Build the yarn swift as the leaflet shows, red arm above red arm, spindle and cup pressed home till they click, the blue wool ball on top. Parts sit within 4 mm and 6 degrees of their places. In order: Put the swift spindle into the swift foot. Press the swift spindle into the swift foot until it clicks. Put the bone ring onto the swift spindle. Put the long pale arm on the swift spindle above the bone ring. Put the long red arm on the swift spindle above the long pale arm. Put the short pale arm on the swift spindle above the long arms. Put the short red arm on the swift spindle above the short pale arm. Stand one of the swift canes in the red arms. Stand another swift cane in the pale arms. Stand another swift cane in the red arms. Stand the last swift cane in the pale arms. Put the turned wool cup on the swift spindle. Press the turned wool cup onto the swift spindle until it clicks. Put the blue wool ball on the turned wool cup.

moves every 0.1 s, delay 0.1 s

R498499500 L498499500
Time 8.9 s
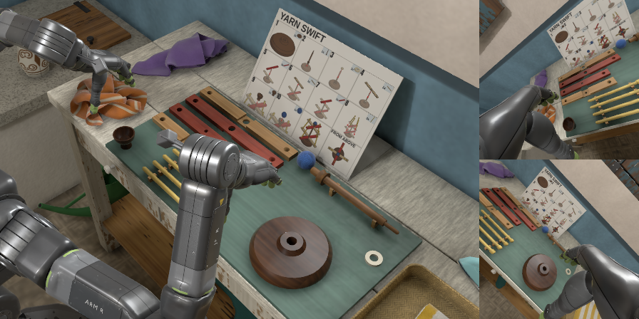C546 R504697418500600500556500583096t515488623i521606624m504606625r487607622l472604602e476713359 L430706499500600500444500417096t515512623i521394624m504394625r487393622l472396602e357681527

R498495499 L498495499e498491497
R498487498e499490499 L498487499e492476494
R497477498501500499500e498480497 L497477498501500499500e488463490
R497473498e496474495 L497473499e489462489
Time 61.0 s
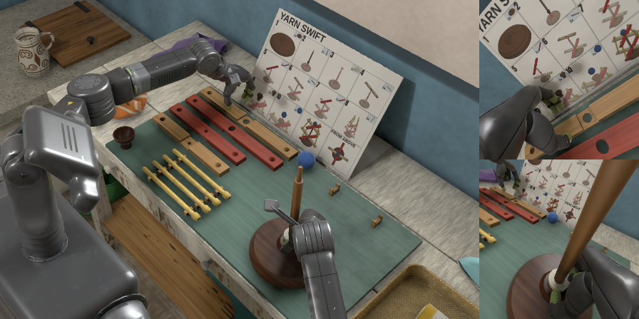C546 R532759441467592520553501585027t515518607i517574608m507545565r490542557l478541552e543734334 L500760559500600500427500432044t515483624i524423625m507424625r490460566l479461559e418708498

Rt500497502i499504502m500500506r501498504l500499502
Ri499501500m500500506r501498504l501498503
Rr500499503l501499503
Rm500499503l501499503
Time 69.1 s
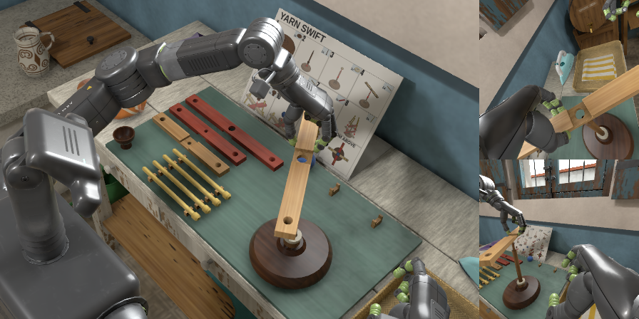C546 R560697371461571559558469575034t515513610i515580610m507543574r490540566l479539560e512686271 L535693450498600493402499521030t515478624i523433625m507433625r490457556l478458550e444677479

hold
L498507499500500499500
L498515498501500498500
L498519500
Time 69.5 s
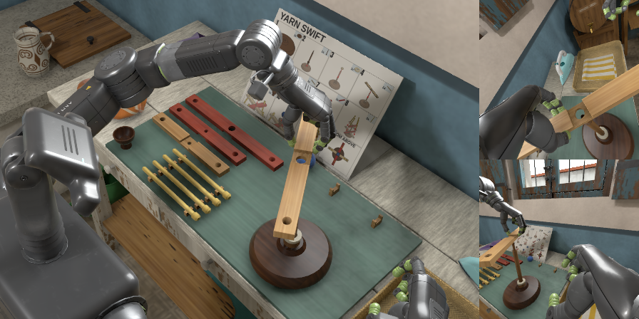C546 R560697371461571559558469575034t515513610i515580610m507543574r490540566l479539560e511686271 L535695450499600493402500521030t515478624i523433625m507433625r490457556l478458550e444678480

L498519501
L498519500
L498518500
L499510500e498503502
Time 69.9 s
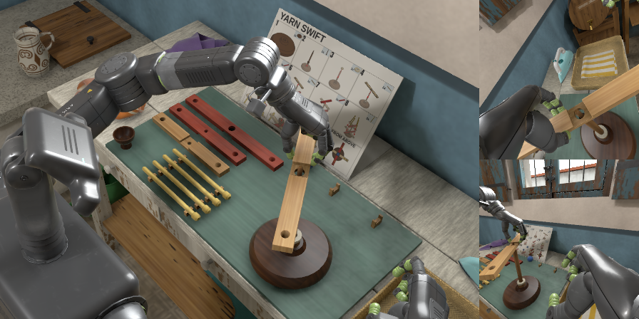C546 R560697371461571559558469575034t515513610i515580610m507543574r490540566l479539560e511686271 L535703450500600493402501521030t515478624i523433625m507433625r490457556l478458550e442683483

L499503500
hold
hold
hold
L498501501
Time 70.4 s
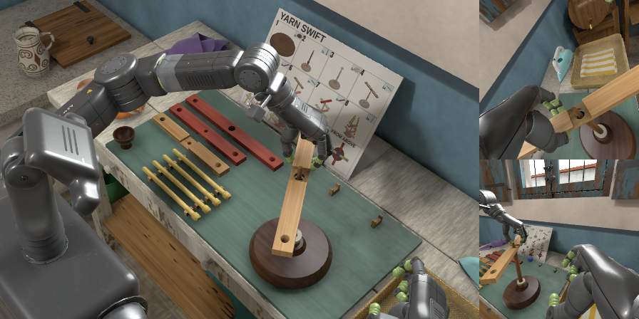C546 R560697371461571559558469575034t515513610i515580610m507543574r490540566l479539560e511686271 L535706450500600493402501521030t515478624i523433625m507433625r490457556l478458550e442684483

L499503501500499501500
L499504501
L499503500
L498502500
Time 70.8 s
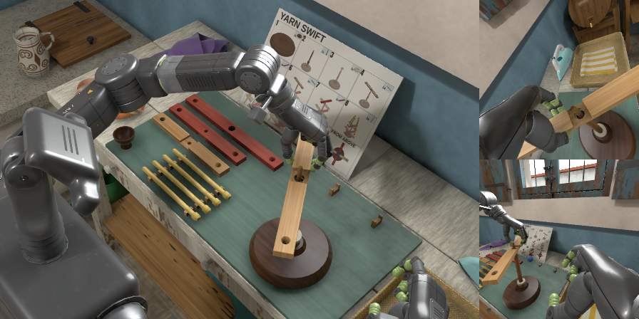C546 R560697371461571559558469575034t515513610i515580610m507543574r490540566l479539560e512686271 L535707450499600494402500520030t515478624i523433625m507433625r490457556l478458550e442684483

hold
hold
hold
L499504500
L499512500499500500500
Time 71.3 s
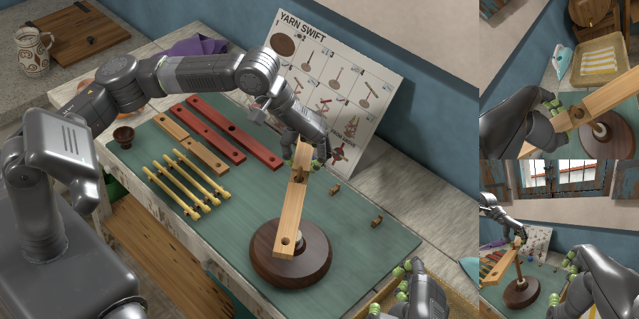C546 R560697371461571559558469575034t515513610i515580610m507543574r490540566l479539560e512686271 L535708450499600494402500520030t515478624i523433625m507433625r490457556l478458550e442685484

L499525500
L499535500
L498543500
L498544501e496523505
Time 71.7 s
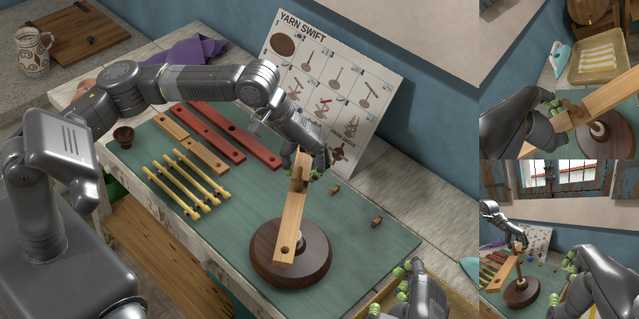C546 R560697371461571559558469575034t515513610i515580610m507543574r490540566l479539560e511686271 L535717450499600493402500520030t514478624i523433625m507433625r490457556l478458550e441690485

L499543500e496521504
L499543500e498522502
L499544500e498525501
L499541501e497522501
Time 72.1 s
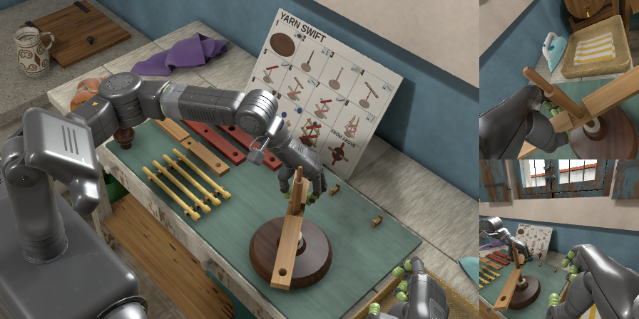C546 R560697371461571559558469575034t515513610i515580610m507543574r490540566l479539560e512686271 L535735450499600493402500520030t514478624i523433625m507433625r490457556l478458550e440700487

L498531500
L498520500
L499511500
L499507500
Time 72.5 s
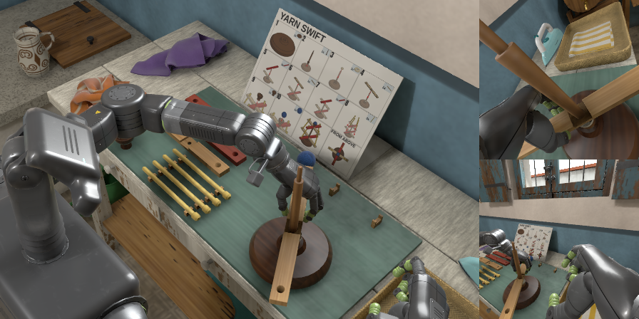C546 R560697371461571559558469575034t515513610i515580610m507543574r490540566l479539560e512686271 L535749450499600493402500520030t514478624i523433625m507433625r490457556l478458550e439707487

hold
Lt503472491i499513496m499514494
L498499500
hold
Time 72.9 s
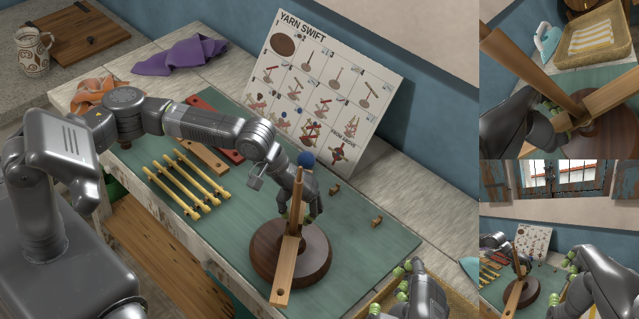C546 R560697371461571559558469575034t515513610i515580610m507543574r490540566l479539560e512686271 L535752450499600493402500520030t515478624i523433625m507433625r490457556l478458550e439708487

hold
L499499500t501485497i499507498m499507498
Lt500500501i499500500m500501500
Lt500501500i500499500m500499500
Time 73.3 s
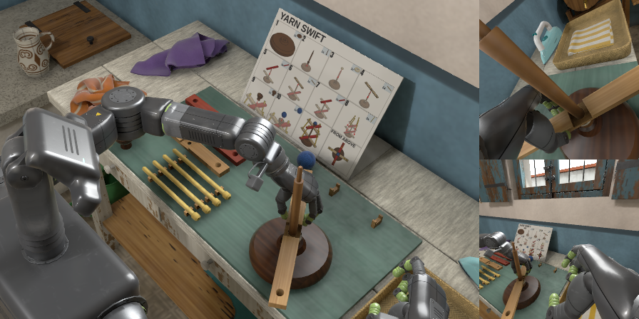C546 R560697371461571559558469575034t515513610i515580610m507543574r490540566l479539560e512686271 L535752450499600493402500520031t515479624i524433625m507433625r490457556l478458550e438709487

Lt500501500i500498500m500498500
Lt500501499i500498500m500498500
Lt500502500i500497500m500497500
Lt500506500i500492500m500492500r500500503l500501503
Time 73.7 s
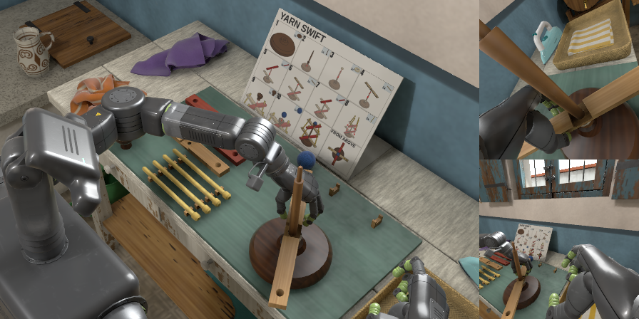C546 R560697371461571559558469575034t515513610i515580610m507543574r490540566l479539560e512686271 L535752450499600493402500520036t514481624i524431626m506431625r490457556l478458550e439709487

Lt501504500r500501504
Lt501501500r500504505l501502506
Lr500502505l500501503
Lr500500504
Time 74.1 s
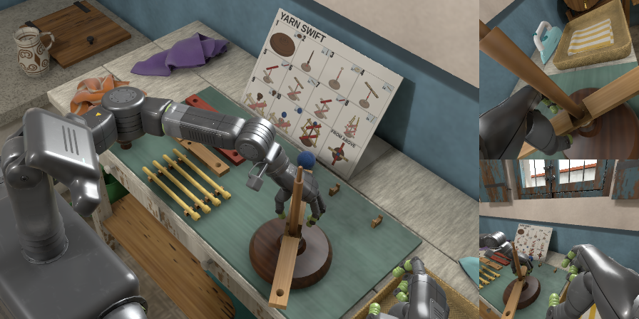C546 R560697371461571559558469575034t515513610i515580610m507543574r490540566l479539560e512686271 L535752450499600493402500520047t515485624i524423626m506423625r490460561l479460555e439709487

Lt500499500r500499503l500500502
Lr500500502
Lr500500502
Ll500500502
L499496501r500500501
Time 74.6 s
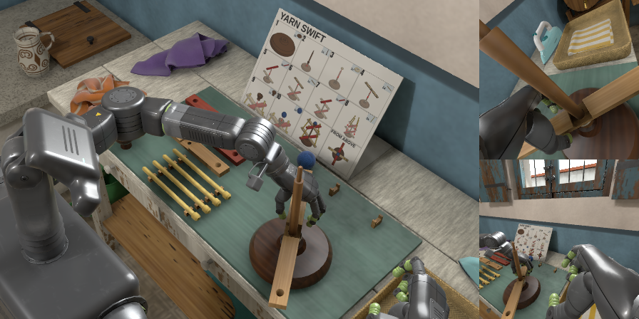C546 R560697371461571559558469575034t515513610i515580610m507543574r490540566l479539560e512686271 L535752450499600493402500520046t515484624i524423626m506423625r490459565l478460558e439709487

L500486505
L499475511
L491473522l501501501
L482477534
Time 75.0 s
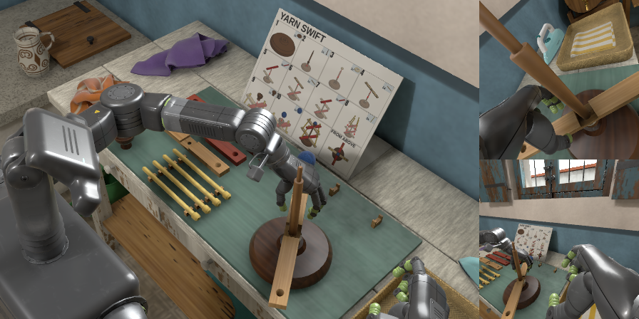C546 R560697371461571559558469575034t515513610i515580610m507543574r490540566l479539560e512686271 L535745453499600493402500520046t515484624i524423626m506423625r490459566l478460559e438706488

L476485542e473493517
L473490546500498500500t500499500i500501500e469495517
L473498548501493500500m500501500e468498516
L475504548501489500500e468501514
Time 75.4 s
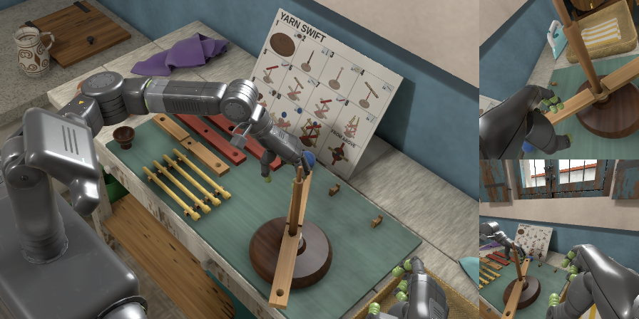C546 R560697371461571559558469575034t515513610i515580610m507543574r490540566l479539560e512686271 L525740470499600493402501518046t515484624i524423626m506423625r490460566l479461560e428704494

L477510549501485501500
L478511549501484501500
L478512549501483500500
L477512549501483500500
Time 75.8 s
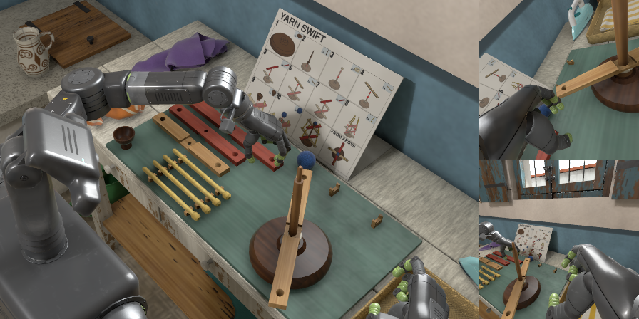C546 R560697371461571559558469575034t515513610i515580610m507543574r490540566l479539560e512686271 L516744490500600494400500498045t515483624i524424626m506424625r490460566l479461560e416705499

L477512549502483501500
L478511549502483501500e480500504
L478512549502483500500e482500503
L478512549501483500500e482502502
